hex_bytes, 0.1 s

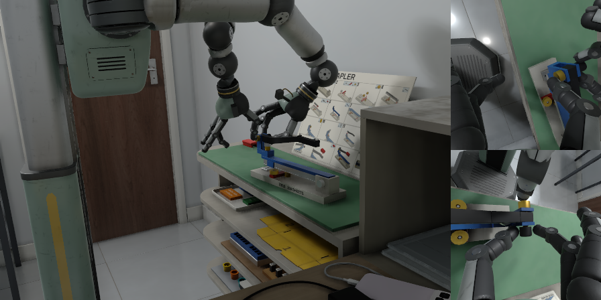R 110 299 1288, -67 73 8, -45 -50 74, 20, tips 0 -20 145, 23 78 145, 0 18 147, -23 78 145. L 21 296 1251, 14 94 31, 98 -18 11, 62, tips 0 41 145, 23 -100 131, 0 -39 146, -23 -103 129. Base. Camera 1203, -2 25 97, 100 6 0

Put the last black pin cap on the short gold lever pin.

80B80877D800800800CF08008008008008687C68008008008008687C68008008008008008007D7800800800800800800800800800800800800800800800
